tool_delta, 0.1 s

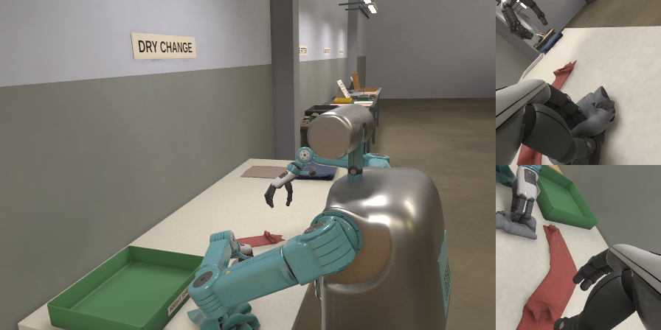R 104 573 1482, -7 100 -1, -97 -7 -25, 54, tips 15 12 125, 21 81 126, 4 81 126. L -40 715 1212, 6 98 16, -35 17 -92, 21, tips 15 -32 125, 22 -68 125, 4 -68 124. Base. Camera 1539, -1 26 96, 100 5 0

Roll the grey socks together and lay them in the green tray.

R499501501500500500501t500500500i500500500m500500500 L500502512497500500497t500495500i500498501m500499501 B500500500
